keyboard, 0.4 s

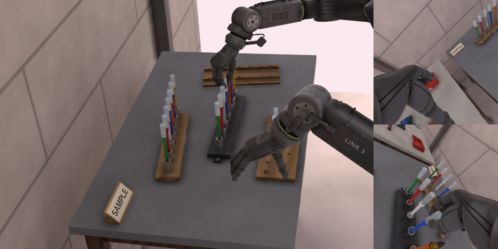R 32 967 1638, -2 100 -5, -81 -5 -59, 5, tips 13 32 104, 21 49 105, 4 48 105, -8 36 47, -19 35 42. L 81 812 1006, 0 100 0, 97 0 -22, 81, tips 13 10 103, 18 -89 104, 3 -90 105, -11 -90 102, -24 -88 86. Base. Camera 1929, -5 56 83, 100 9 0

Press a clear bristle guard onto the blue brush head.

R> r10 x5 thumb 1 1 -1 index 0 2 1
